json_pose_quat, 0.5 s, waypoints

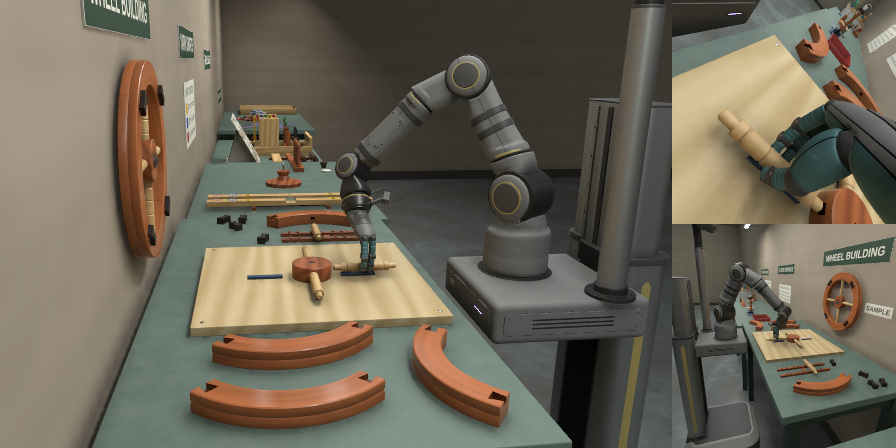R 362 -74 42, 0 0 -100, -1 100 0, 14, tips 13 25 104, 18 52 105, 3 52 105. Base. Camera 600 1163 463, -13 -96 -26, -99 13 1
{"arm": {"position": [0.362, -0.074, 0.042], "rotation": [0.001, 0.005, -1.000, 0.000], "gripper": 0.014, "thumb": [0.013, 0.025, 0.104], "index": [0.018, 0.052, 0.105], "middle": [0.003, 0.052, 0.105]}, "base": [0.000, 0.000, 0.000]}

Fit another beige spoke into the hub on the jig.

{"arm": {"position": [0.372, -0.074, 0.039], "rotation": [0.002, 0.007, -1.000, -0.002], "gripper": 0.000, "thumb": [0.014, 0.036, 0.102], "index": [0.018, 0.045, 0.103], "middle": [0.003, 0.049, 0.104]}}
